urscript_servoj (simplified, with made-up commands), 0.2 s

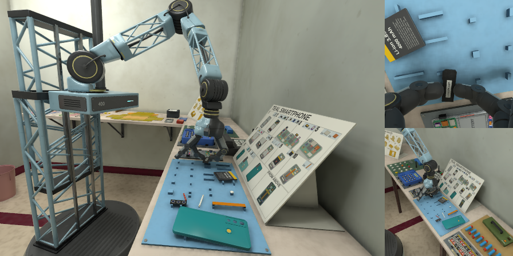R joints -37 54 -48 117 63 42 127, 631 -8 30, -2 0 -100, -100 1 2, 15, tips 0 -20 158, 30 115 165, 0 17 160, -30 113 166. Torso joints 531. Camera 740 -684 314, -25 94 -22, 96 27 6
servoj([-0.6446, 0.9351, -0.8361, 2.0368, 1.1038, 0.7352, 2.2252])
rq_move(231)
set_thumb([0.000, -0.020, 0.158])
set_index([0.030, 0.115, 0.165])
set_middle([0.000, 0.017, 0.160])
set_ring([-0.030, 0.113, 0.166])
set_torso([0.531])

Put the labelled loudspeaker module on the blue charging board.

servoj([-0.7057, 0.8974, -0.8372, 2.1041, 1.1085, 0.7059, 2.1820])
rq_move(255)
set_thumb([0.000, -0.018, 0.157])
set_index([0.030, 0.118, 0.163])
set_middle([0.000, 0.015, 0.159])
